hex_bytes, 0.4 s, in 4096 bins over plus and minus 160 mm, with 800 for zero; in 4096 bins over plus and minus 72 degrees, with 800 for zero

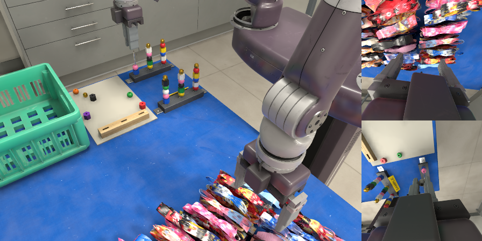R -152 426 812, 0 100 -1, -56 0 83, 17. L 147 459 280, 0 100 0, -56 0 83, 94. Base. Camera 566, 0 68 73, 100 0 0

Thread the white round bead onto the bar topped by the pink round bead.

7CD847835800800800FFD802804800800800800000800800800
